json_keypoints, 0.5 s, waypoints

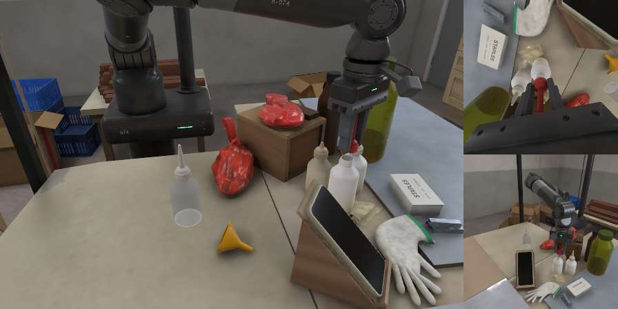R 553 442 153, 0 -1 -100, 51 -86 1, 28. Camera 1052 156 435, -86 11 -49, 14 99 -3
{"arm": {"points": [553.4, 443.2, 272.8, 541.1, 462.4, 152.6, 565.7, 421.2, 153.1]}}

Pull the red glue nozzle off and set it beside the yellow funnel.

{"arm": {"points": [551.4, 315.5, 263.9, 551.2, 323.8, 143.7, 550.4, 303.8, 144.0]}}
